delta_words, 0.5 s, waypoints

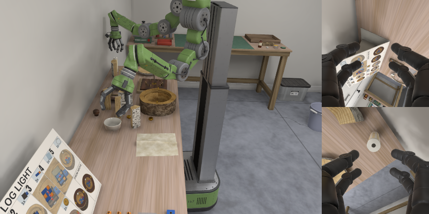R -335 603 2029, 1 100 0, -77 1 64, 52, tips 18 -34 147, 18 34 147, -18 34 147, -18 -34 147. L -188 531 937, -40 81 -43, 88 47 6, 51, tips 18 33 147, 18 -33 147, -18 -33 147, -18 33 147. Base. Camera 779, 1 48 88, 100 -3 0

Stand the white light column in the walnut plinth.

R left 3 down 8 near 1 tipleft 1 close 1t500501500i500499500m500499500r500501500 L right 1 near 1 tipaway 0 open 1t500500500i500500500m500500500r500500500 B501500500
